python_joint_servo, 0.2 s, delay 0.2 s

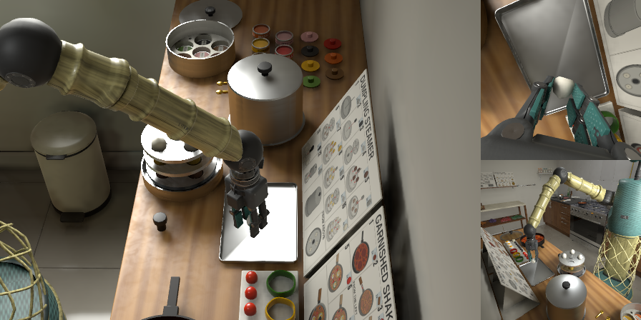R joints 121 29 8 79 -29 -41 -36, 849 -460 77, 4 4 -100, 59 -81 0, 35. Torso joints 743. Camera 621 -1546 1348, 14 70 -70, 97 -24 -5
arm.servo_j([2.105, 0.500, 0.142, 1.386, -0.500, -0.721, -0.622])
arm.gripper.move(0.035)
torso.move(0.743)

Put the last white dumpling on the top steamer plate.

arm.servo_j([2.036, 0.356, 0.100, 1.258, -0.549, -0.994, -0.616])
arm.gripper.move(0.034)
